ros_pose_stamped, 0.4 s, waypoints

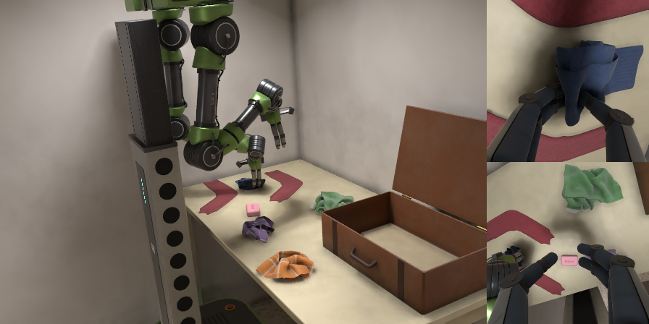R 347 -98 291, 17 1 -98, -30 -95 -6, 30, tips 0 -24 145, 12 23 146, -12 23 146. L 369 198 27, 5 17 -98, 26 95 17, 9, tips 0 21 146, 12 -6 147, -12 -4 147. Base. Camera -497 -1692 815, 38 87 -31, 90 -42 -9
right_pose: {position: {x: 0.3473, y: -0.0978, z: 0.2911}, orientation: {x: -0.985, y: 0.152, z: -0.086, w: 0.017}}
right_gripper: {position: 0.0300}
right_thumb: {thumb_x: 0.0000, thumb_y: -0.0243, thumb_z: 0.1454}
right_index: {index_x: 0.0115, index_y: 0.0226, index_z: 0.1464}
right_middle: {middle_x: -0.0115, middle_y: 0.0230, middle_z: 0.1461}
left_pose: {position: {x: 0.3688, y: 0.1982, z: 0.0266}, orientation: {x: 0.135, y: 0.987, z: 0.086, w: 0.011}}
left_gripper: {position: 0.0088}
left_thumb: {thumb_x: 0.0000, thumb_y: 0.0210, thumb_z: 0.1457}
left_index: {index_x: 0.0115, index_y: -0.0057, index_z: 0.1472}
left_middle: {middle_x: -0.0115, middle_y: -0.0041, middle_z: 0.1472}
base: {forward: 0.0000, left: 0.0000, turn_left: 0.000}

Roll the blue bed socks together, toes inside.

right_pose: {position: {x: 0.3476, y: -0.0975, z: 0.2911}, orientation: {x: -0.985, y: 0.152, z: -0.086, w: 0.017}}
right_gripper: {position: 0.0302}
right_thumb: {thumb_x: 0.0000, thumb_y: -0.0247, thumb_z: 0.1456}
right_middle: {middle_x: -0.0115, middle_y: 0.0231, middle_z: 0.1461}
left_pose: {position: {x: 0.3685, y: 0.2044, z: 0.0407}, orientation: {x: 0.110, y: 0.994, z: -0.019, w: -0.003}}
left_gripper: {position: 0.0004}
left_thumb: {thumb_x: 0.0000, thumb_y: 0.0072, thumb_z: 0.1412}
left_index: {index_x: 0.0115, index_y: 0.0049, index_z: 0.1428}
left_middle: {middle_x: -0.0115, middle_y: 0.0057, middle_z: 0.1430}
base: {forward: 0.0000, left: 0.0001, turn_left: 0.000}
